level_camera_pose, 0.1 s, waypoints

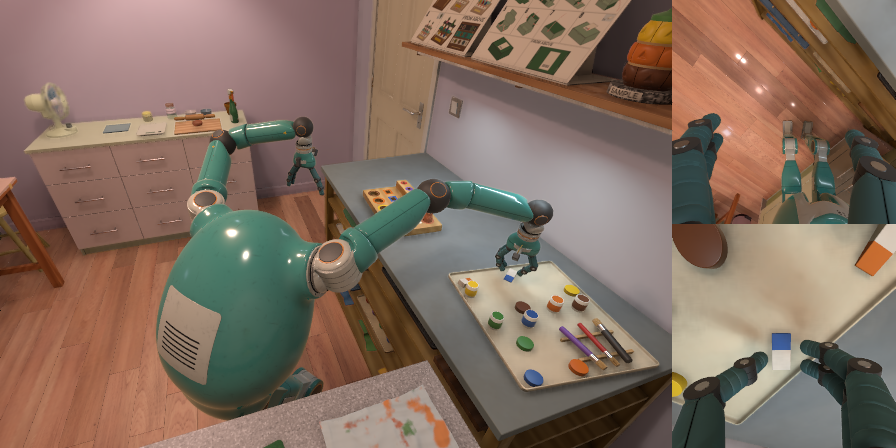R 572 743 841, 4 99 13, -81 -4 59, 33, tips 0 -26 145, 12 25 146, -12 25 147. L -111 647 1201, 0 100 0, 85 0 -53, 126, tips 0 75 145, 12 -74 147, -12 -74 147. Base. Camera 796, 1 56 83, 100 -1 0
R643686460504599513419496559033t500500500i500500500m500500500 L472662550500600500585500447126t500500500i500500500m500500500 B500500500

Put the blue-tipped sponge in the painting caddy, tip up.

R644687461505599513423496564033i500499500
